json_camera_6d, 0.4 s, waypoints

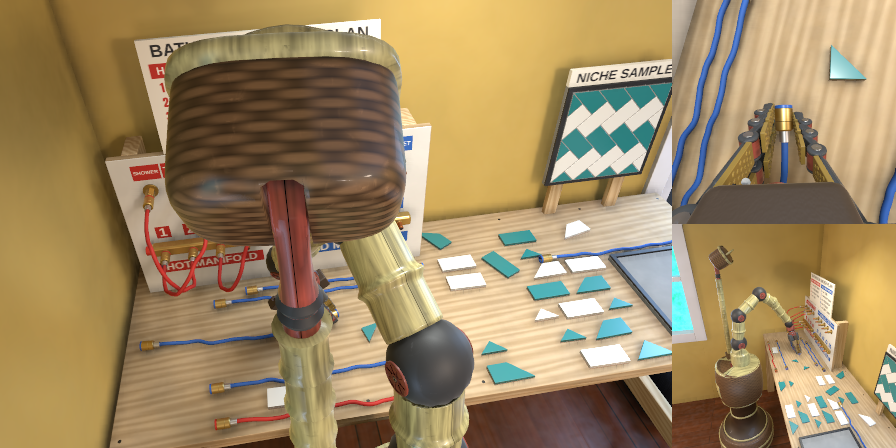R -18 223 1356, 32 53 79, 47 63 -61, 22. Base. Camera 1057, -3 -78 -62
{"arm": {"position": [-0.018, 0.223, 1.356], "rotation": [0.822, -0.567, 0.052, 0.474, 0.631, -0.615], "gripper": 0.022}, "base": [0.000, 0.000, 0.000]}

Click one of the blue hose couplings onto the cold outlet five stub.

{"arm": {"position": [0.062, 0.145, 1.339], "rotation": [0.524, -0.779, 0.344, 0.832, 0.381, -0.402], "gripper": 0.000}, "base": [0.000, 0.000, 0.000]}
